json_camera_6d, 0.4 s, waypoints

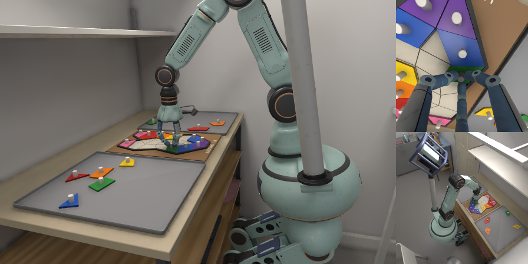R -98 39 1015, 3 95 32, -45 30 -84, 15, tips 0 -17 146, 13 7 146, -13 7 146. Base. Camera 404, -4 -94 -33
{"arm": {"position": [-0.098, 0.039, 1.015], "rotation": [0.893, 0.119, -0.435, -0.450, 0.302, -0.841], "gripper": 0.015, "thumb": [0.000, -0.017, 0.146], "index": [0.013, 0.007, 0.146], "middle": [-0.013, 0.007, 0.146]}, "base": [0.000, 0.000, 0.000]}

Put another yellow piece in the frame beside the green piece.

{"arm": {"position": [-0.099, 0.012, 1.005], "rotation": [0.892, 0.119, -0.436, -0.450, 0.302, -0.840], "gripper": 0.027, "thumb": [0.000, -0.022, 0.146], "index": [0.019, 0.010, 0.146], "middle": [-0.018, 0.011, 0.146]}, "base": [0.000, 0.000, 0.000]}
